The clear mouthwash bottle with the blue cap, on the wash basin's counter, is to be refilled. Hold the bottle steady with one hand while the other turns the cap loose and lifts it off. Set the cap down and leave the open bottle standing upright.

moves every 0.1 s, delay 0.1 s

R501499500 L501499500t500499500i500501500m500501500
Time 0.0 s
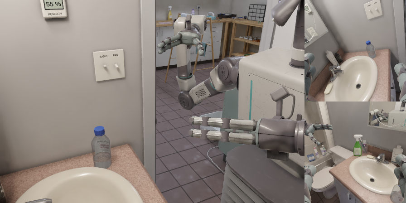C525 R520552464462525411408498539126t500425646i512574647m488574647e545629536 L528568356425525561565542564127t500575645i512426647m488426647e629619287

R502500501499499499500t500506500i500494500m500494500 Lt500494500i500506500m500506500
R503503501498497497500t500512500i500489500m500489500 Lt500488500i500512500m500512500
R505508503495494492500i500489500m500489500 Lt500488500i500512500m500512500
R507514505492491487500t500510499i500490499m500490499 Lt500490500i500511500m500511500
R508520506489488481500t500500501i500499500m500499500 Lt500493500i500511500m500511500
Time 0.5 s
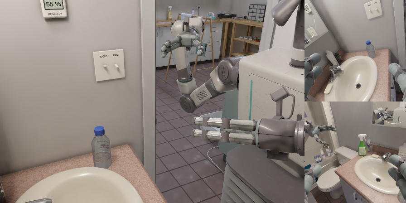C525 R522555465469523408406507533110t500436646i512563647m488563647e546632534 L528568356425525561565541564109t500563646i512438647m488438647e629619287

R510525507487485476500t500511503i500491502m500491502 Lt500495500i500511500m500511500
R511527508485484473500t500499500i500498500m500498500 Lt500495500i500511500m500511500
R511528509485483472500t500501499 Lt500494500i500511500m500511500
R511527509486483471500t500499498e544522472 Lt500493500i500511500m500511500
R510526508486484471500t500510500i500493500m500493500e545516476 Lt500492500i500511500m500511500
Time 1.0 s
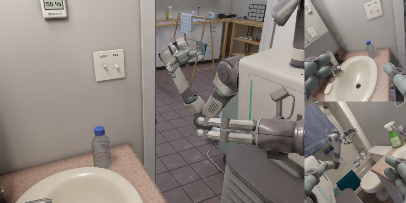C525 R528570469507501400419558496101t500440646i512557647m488557647e567651514 L527568356425525561565541564082t500554646i512455647m488455647e629619287

R509526508487485470500t500501500i500501500m500501500e546512476 Lt500491500i500505500m500505500
R508525508487486470500e545507478 Lt500491500i500505500m500505500
R507524508487486470500t500495499 Lt500491500i500504500m500504500
R506523507487487470500 Lt500491500
R505522506488487469500 Lt500498499i500505499m500505499
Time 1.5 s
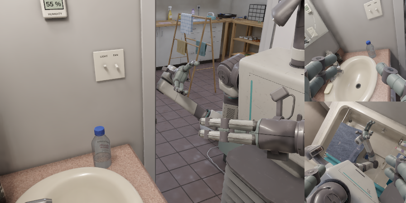C525 R532583473523468408466586461100t500441646i512558647m488558647e592655502 L528568356425525561565541564061t500541646i512463647m488463647e629619287

R504523506488488468500 Lt500488498i500511498m500511498
R501522505489489468500 Lt500498500i500501500m500501500
R498521503489490468500 Li500497500m500497500
R494520500489491467500 L500500503i500494501m500494501
R490520499490492467500e533484495 L497502507499500500500
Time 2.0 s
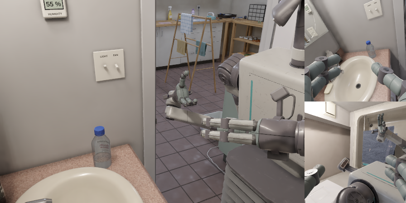C525 R531593475513440421522579443100t500441646i512558647m488558647e609651496 L528568356425525561565541564053t500536646i512466646m488466646e629619287

R485519497491493467500 L492505515496501499500
R480519494491494466500 L487509523494501498500
R472520491492496465500 L483513529491501497500
R466520488494498465500 L480516532489502496500
R459522485495501465500 L479517536486503494500
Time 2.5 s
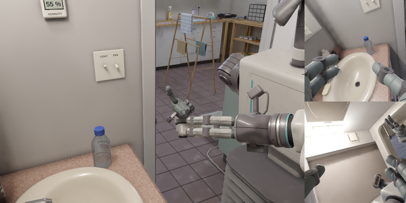C525 R517604471475430433570535437100t500440646i512558647m488558647e625643493 L520574368427535559568546557056t500537646i512464647m488464647e615614285

R452524483497504465500 L478518538484504493500e438486511
R448525483499507467500 L477518538482505493500
R447524483501509470500 L477519538481506492500
R448524484503512473500 L478518538481507491500
R448525485505515474500 L478519538481508490500
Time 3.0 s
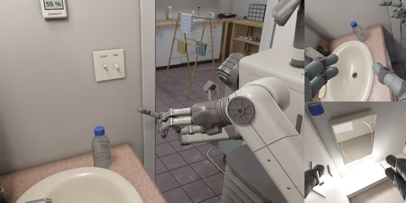C525 R492617462436452440570494429100t500440646i512558647m488558647e624643492 L509585385438560551578550536056t500537646i512464647m488464647e589607292

R449526486507518476500 L479519536480508490500
R452525487509519479500 L479519535480509490500
R460524488510520482500 L480518533481510489500
R468522487511520484500 L481519532482510489500e462479543
R476518487511519486500 L482519531483511489500e467481546
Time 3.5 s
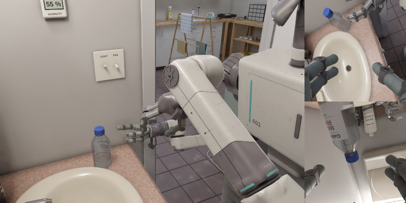C525 R466633456408489463538483409101t500440645i512558647m488558647e614649495 L497596404460585533591541505056t500537646i512464647m488464647e562592310

R484514488511517487500 L483519529484511488500e472482547
R492507491510514486500 L483517528485511488500
R498502495510512484500 L483519527486512487500
R502497498509508484500 L485518525487511487500e483475549
R505495499507505485500 L487517521488510489500e488473547
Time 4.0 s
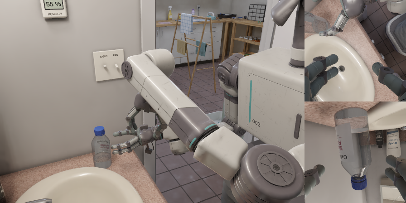C525 R460639452402518489510495401101t500440645i512558647m488558647e595652507 L488607419487598512596516476056t500537646i512464647m488464647e547582336

R506493499505502488500 L490513515491508491500e493478540
R506493499503500492500 L494508511494506494500e496486531
R504496500502500495500 L497504505497503497500e498493518
hold
R501497499500500500500
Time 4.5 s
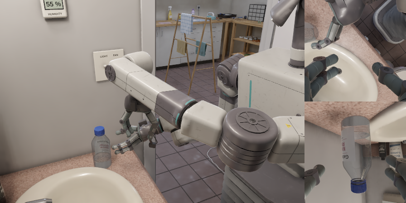C525 R462637452406534493507500400101t500440645i512558647m488558647e585653510 L484613425500600500594500465056t500537646i512464647m488464647e543572354

hold
hold
L501499500
hold
R502497500
hold
